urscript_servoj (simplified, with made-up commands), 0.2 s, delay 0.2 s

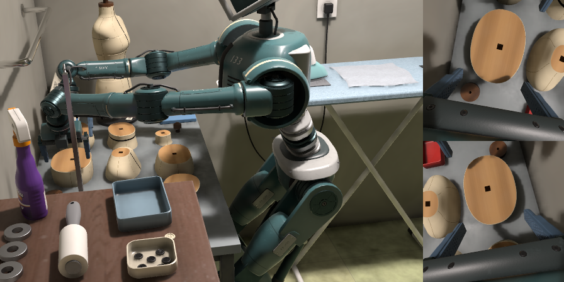R joints 73 22 -56 44 -94 89 -75, 624 -170 103, -1 47 -88, 100 2 0, 110. L joints 89 0 -103 34 -61 71 -60, 621 -11 106, 1 -36 -93, -100 -2 0, 110. Torso joints 309. Base. Camera 354 1585 872, -9 -90 -42, -99 11 -3
right: servoj([1.2666, 0.3846, -0.9825, 0.7640, -1.6344, 1.5487, -1.3057])
right: rq_move(0)
left: servoj([1.5590, -0.0003, -1.7923, 0.5869, -1.0721, 1.2440, -1.0463])
left: rq_move(0)
set_torso([0.309])
set_base([0.000, 0.000, 0.0000])

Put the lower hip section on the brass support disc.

right: servoj([1.2217, 0.3681, -0.9890, 0.7473, -1.6394, 1.4908, -1.3240])
left: servoj([1.5047, -0.0322, -1.7971, 0.5328, -1.0837, 1.2125, -1.0775])
set_base([0.000, 0.000, 0.0003])
